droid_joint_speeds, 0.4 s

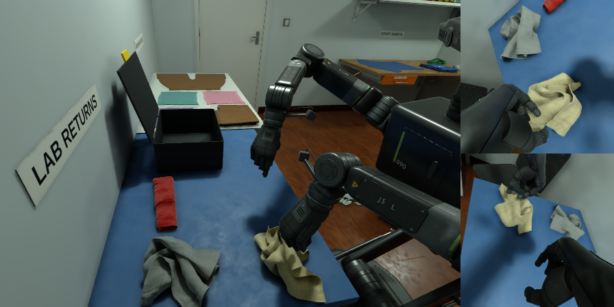R joints 133 43 -122 106 112 -50 -1, 490 -141 138, -10 -14 -99, 57 81 -17, 24, tips 15 20 124, 15 74 125, 6 44 74, -10 40 66, -21 39 60. L joints 110 33 -98 106 83 -82 80, 479 95 91, -37 -4 -93, -92 -11 37, 13, tips 15 -27 125, 15 -66 125, 6 -44 75, -10 -40 66, -22 -39 59. Torso joints 188. Base. Camera 749 437 577, -19 -82 -53, -98 19 5

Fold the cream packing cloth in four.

[0.00, 0.00, 0.00, 0.00, 0.00, 0.00, 0.00, 0.75, 0.000, 0.000, 0.000, 0.000, 0.000, 0.000, 0.000, 0.000, 0.000, 0.000, 0.000, 0.000, 0.000, 0.000, 0.000, -0.06, 0.00, -0.05, 0.14, -0.15, 0.03, 0.19, 0.87, 0.000, 0.000, 0.000, 0.000, 0.000, 0.000, 0.000, 0.000, 0.000, 0.000, 0.000, 0.000, 0.000, 0.000, 0.000, 0.000, 0.000, 0.000, 0.000]
